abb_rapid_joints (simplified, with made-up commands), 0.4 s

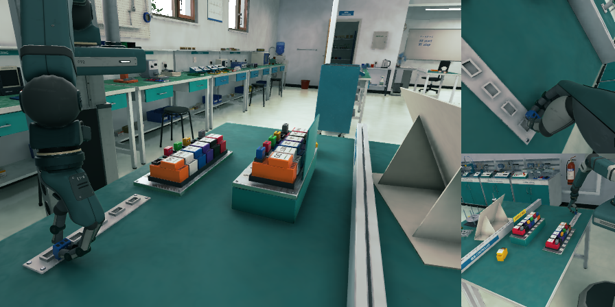R joints 23 70 73 26 -51, 598 -251 812, -38 -34 -86, 81 32 -48, 11, tips 15 34 124, 21 60 125, 4 60 125. Torso joints 743. Base. Camera 1078 -354 1128, -65 68 -34, 71 70 3
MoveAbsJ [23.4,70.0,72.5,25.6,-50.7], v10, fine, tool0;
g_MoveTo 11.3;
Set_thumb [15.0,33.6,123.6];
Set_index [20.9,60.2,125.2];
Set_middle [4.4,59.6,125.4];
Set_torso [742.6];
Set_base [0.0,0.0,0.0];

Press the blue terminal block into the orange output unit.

MoveAbsJ [23.4,68.1,73.8,26.1,-50.7], v30, fine, tool0;
g_MoveTo 0.4;
Set_thumb [16.8,49.0,118.6];
Set_index [20.8,48.2,121.2];
Set_middle [4.4,52.6,122.4];
